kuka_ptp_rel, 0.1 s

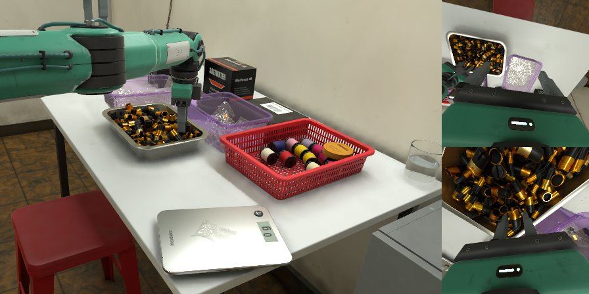R joints 87 -10 -99 30 95 -82 76, 761 68 53, 2 1 -100, 59 81 2, 32. L joints 116 48 -102 90 107 -97 41, 621 309 285, 0 0 -100, 0 100 0, 110. Torso joints 515. Camera 271 -789 470, 53 73 -43, 83 -55 8

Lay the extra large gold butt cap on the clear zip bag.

R: PTP_REL {A1 0.00, A2 -0.10, A3 0.01, A4 -0.23, A5 0.01, A6 -0.08, A7 -0.13}
R: GRIP(25.7)
